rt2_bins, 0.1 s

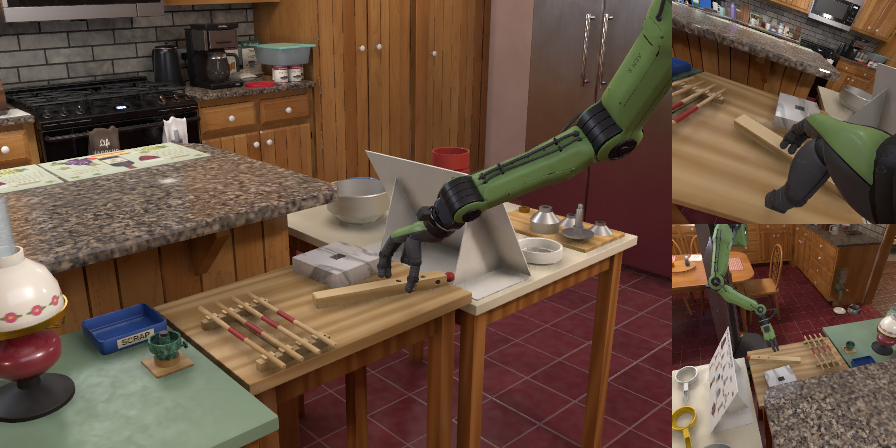R 402 -524 63, 28 5 -96, 28 -96 3, 66, tips 15 7 124, 24 87 125, 6 87 125, -10 40 66. Base. Camera 821 654 602, -23 -92 -32, -97 25 -3

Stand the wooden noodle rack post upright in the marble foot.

0 128 117 129 126 130 121 81 128 128 128 128 128 128 128 128 128 128 128 128 128 128 128
